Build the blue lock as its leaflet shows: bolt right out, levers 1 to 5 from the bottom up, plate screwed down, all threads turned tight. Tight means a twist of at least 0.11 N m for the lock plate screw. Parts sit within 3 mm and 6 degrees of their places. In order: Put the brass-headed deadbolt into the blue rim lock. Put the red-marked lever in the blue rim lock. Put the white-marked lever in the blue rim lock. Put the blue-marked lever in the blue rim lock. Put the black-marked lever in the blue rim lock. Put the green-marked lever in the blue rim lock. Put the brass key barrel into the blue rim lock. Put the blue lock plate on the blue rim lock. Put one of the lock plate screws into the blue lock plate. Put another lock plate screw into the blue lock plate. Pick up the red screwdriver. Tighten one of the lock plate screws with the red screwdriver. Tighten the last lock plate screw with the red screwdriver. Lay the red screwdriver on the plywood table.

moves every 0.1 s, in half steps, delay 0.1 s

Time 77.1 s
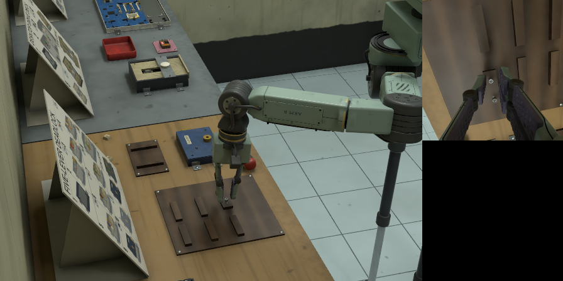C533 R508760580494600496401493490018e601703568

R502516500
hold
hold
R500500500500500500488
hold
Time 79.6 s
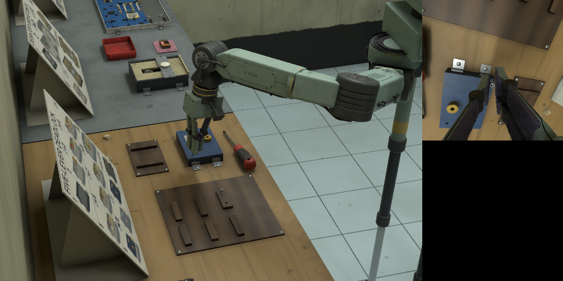C533 R488754623487599496415486449008e577696579

R494522520508490478500
R498514508
hold
hold
hold
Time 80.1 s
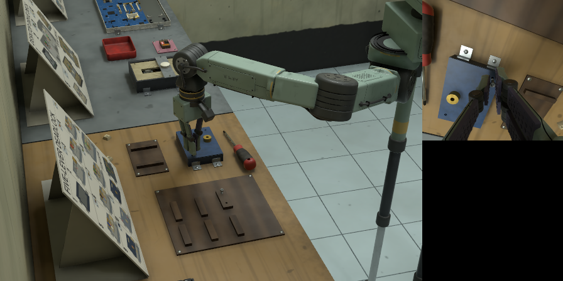C533 R487758627500600500418500443008e567699584

R500504500
R500506498
R500508498500500498500
R500508500
R500510502
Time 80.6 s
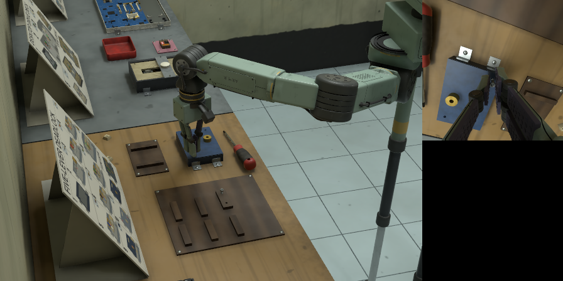C533 R487759626500600500418500443008e567699584

R500508500
R500506500
hold
hold
hold
R500504500
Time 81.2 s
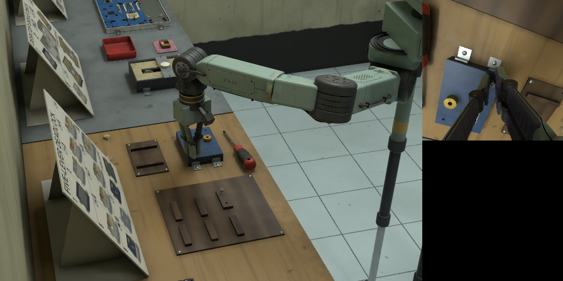C533 R487760627500600500418500443008e566700584

R500508500
R500510500
R500508500500504500500
R498504498500530500500
R496502498500560500500
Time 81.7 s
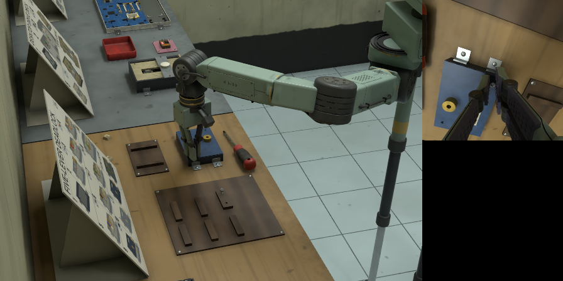C533 R487762627500600500416500446008e566700584

R496502498500574500500e496522496
R496502500500576500500
R496502500500578500500
R496502500500578500500
R496502500500578500500
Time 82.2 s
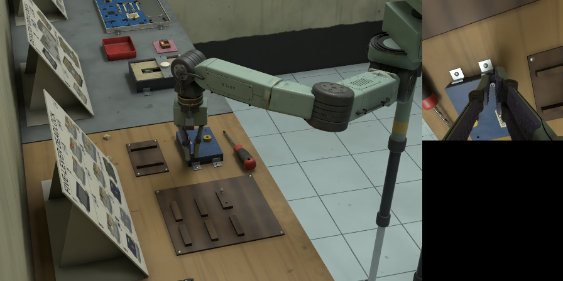C533 R486762626500600500400500510008e565704583

R496502502500576500500
R496502502500578500500
R496502502502578500500
R496502502502576500500
R498502504500576500500
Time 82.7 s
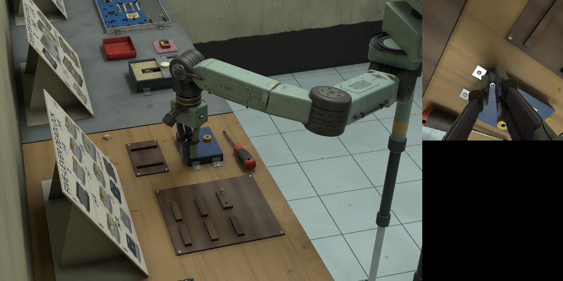C533 R485762627500600500430500571008e564707584

R498502504500576500500
R498502504500580500500
R500502504500578500500
R500502504500574500507
R500502502502544500500
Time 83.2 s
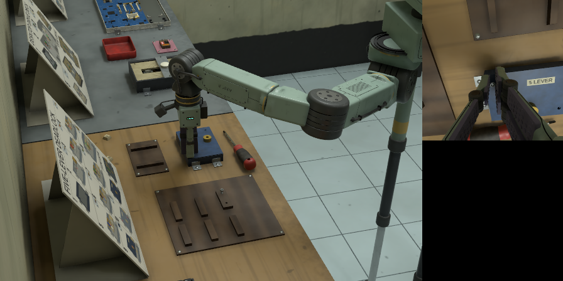C533 R484762628500600499492501600008e563709584

R500502500502518500500
R500500500
hold
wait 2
R500488500
R500478500498498502507
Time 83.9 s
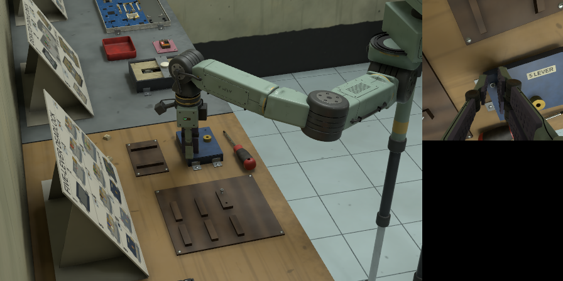C533 R484762628500600500506500600015e563710584

R502472496498488508500
R504472492496474516500e528490482
R508474480496462526500
R514478470498454530500
R522484458500450530500
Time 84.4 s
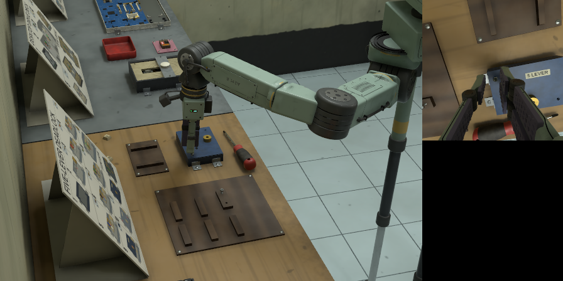C533 R485756626489599497489502599022e568707581

R526488452504446530500
R528492450508442524500
R530494448510440518500
R530498444514438512500
R532500444516440506500
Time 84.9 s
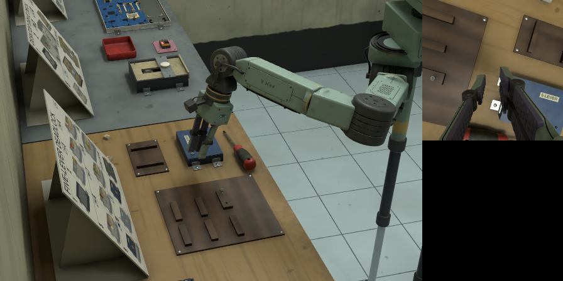C533 R492753614469594489442490581022e586706572

R532504444518440502500
R532506446518438498500
R532508448518440492500
R530510452518444490500
R524514462516452490500
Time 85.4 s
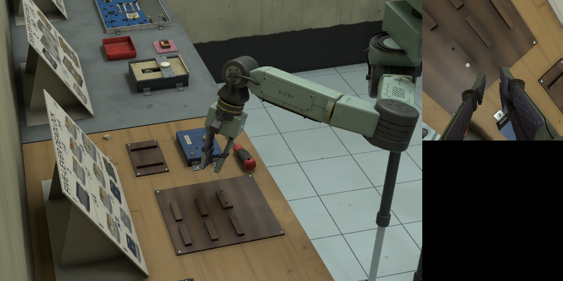C533 R500754599474596488409480536022e597707568

R518518474512460490500e500512498
R512520484508468490500
R506520492506478492500
R502512498504488496500
R500504500
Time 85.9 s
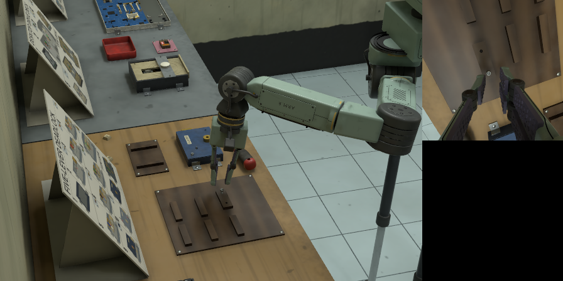C533 R505758592486599492401486501022e598709568

hold
hold
R500508500506500490496
R502516500510502480500
R500524500510502480500
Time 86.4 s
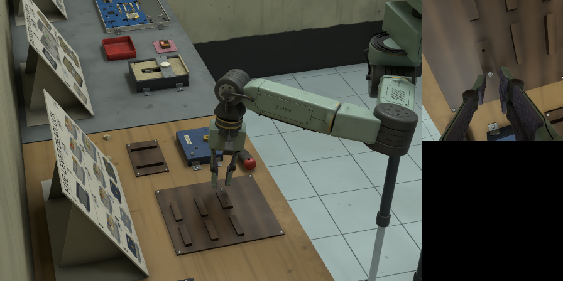C533 R505760592491599495400491498018e596710568

R500524502508500486500
R502516500504500492500
hold
hold
R500500500500500500489
hold
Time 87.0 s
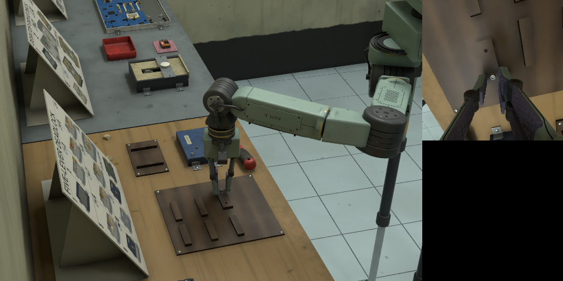C533 R505764592500600500400500499018e591712569

hold
hold
hold
R500500500500500502497
R500500500500500500497
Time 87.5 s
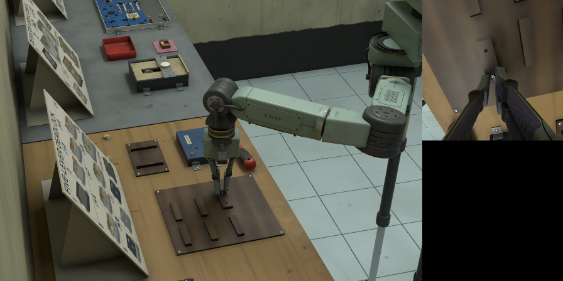C533 R505764592500600500400500499008e591712569

R500500500500500500500
R500496500
R500482500
R498464502498500502500
R496458516494498512500
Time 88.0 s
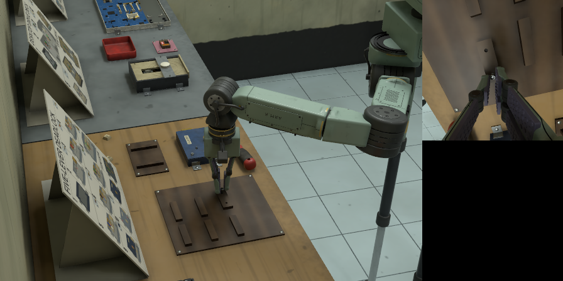C533 R505762592500600500400500499008e592711569

R492460534492496522500
R488470558490494530500
R485476582490494532500
R483484596494494528500
R481488602500494522500
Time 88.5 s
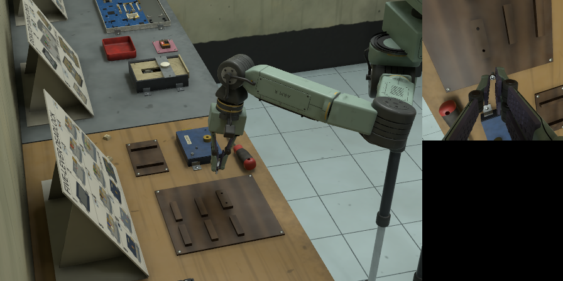C533 R503753604480598492402480496008e595705569

R481494604504494516500e454498514
R483498604506494508500
R483502604510496500500
R485504606510496494500
R485506606510494486500
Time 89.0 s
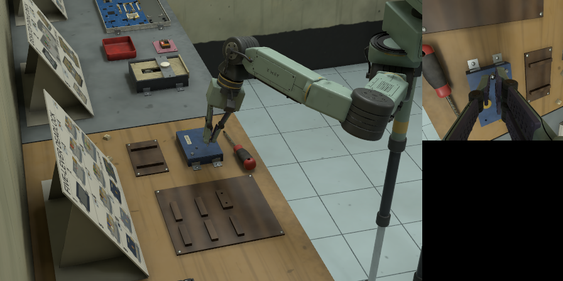C533 R498752632469595493406469490008e582703574

R487508600510494480500
R489514594508494472500
R491520580506494468500
R494522554504496472500
R496522528502498478500
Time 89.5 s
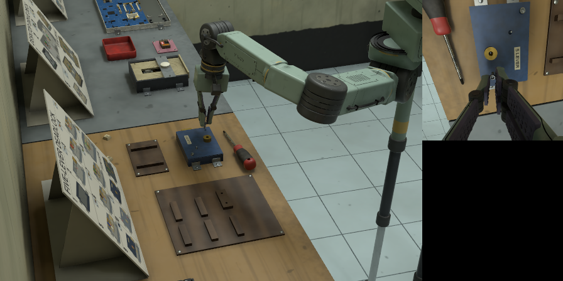C533 R494755657490599499402490483008e559702589

hold
R500504502
hold
hold
R500504500
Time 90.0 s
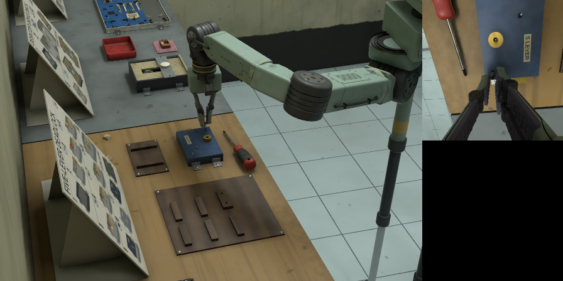C533 R494758661500600500402500482008e554703594

R500506500
R500508498
R500508498
R500510500
R500508500
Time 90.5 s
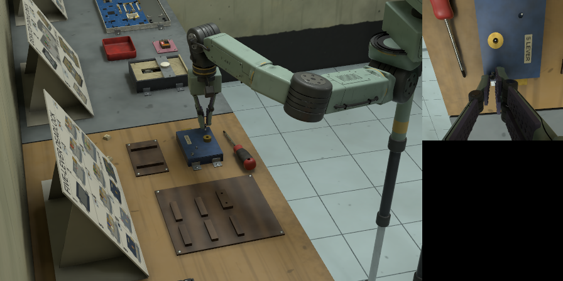C533 R494759661499600500402499482008e554704593

R500506500500500498500
R500502500
hold
hold
R500504500
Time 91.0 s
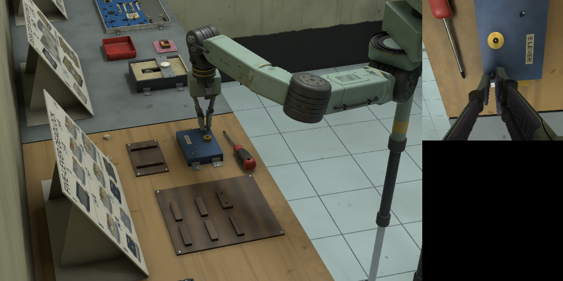C533 R494760661500600500402500482008e553704594

R500510500
R500510500
R500506500500504500500
R502502500500532500500
R504502500500562500500e498520496
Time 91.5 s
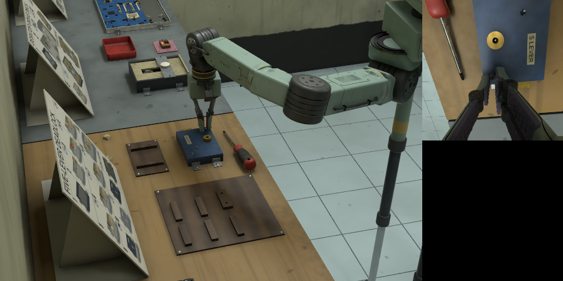C533 R494762661500600500401500485008e553705593

R504502500500576500500
R504502498500580500500
R504502498502580500500
R504502498502582500500
R504502498500580500500
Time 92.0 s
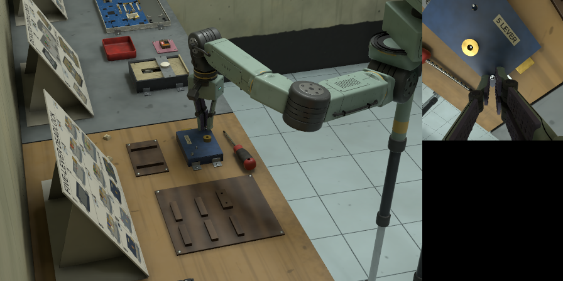C533 R495762661500600500415500552008e553709592

R504502496500582500500
R504502496500580500500
R502502496500580500500
R502502496500580498500e498520498
R502502496500580498500
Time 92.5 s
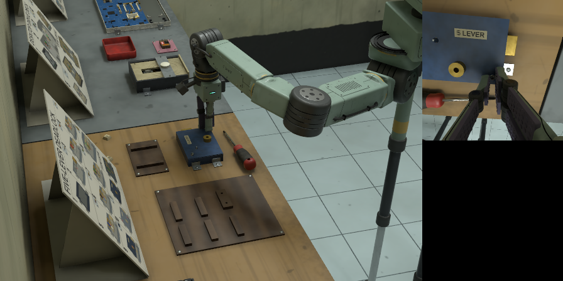C533 R496762660500600500472500596008e554712591

R500502496500580500500
R500502496500578500500
R500502496500580500500
R498502496500574498507
R500502498500548498500
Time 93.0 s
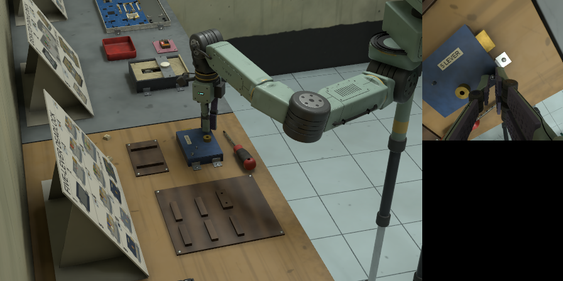C533 R496762659500600500543500591008e553715591

R500502500500518500500
hold
hold
hold
R500488498
R500478498500498500535e504476500
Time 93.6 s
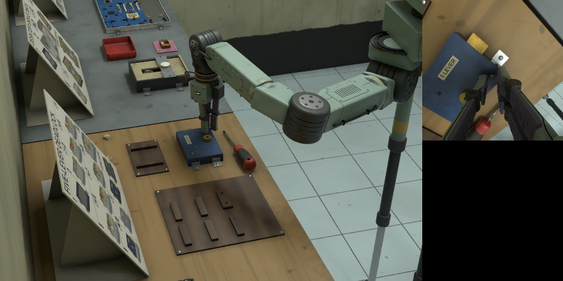C533 R496762659500600500555500584015e553716591

R502474498502486506500
R504476496504470512500
R506478490504456518500
R512478482504448520500
R518480476506442522500
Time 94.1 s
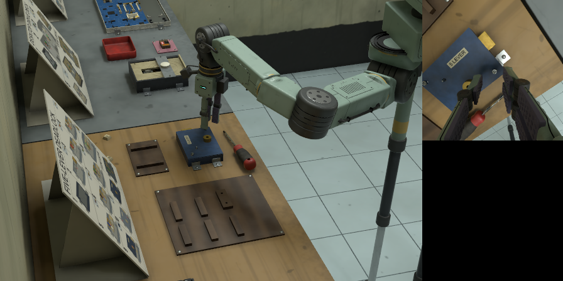C533 R496756657492600501538502593036e557711588

R520484472508440522500
R524488468510438520500
R526490468512436516500
R526492466514436512500e546504472
R526496466516438510500
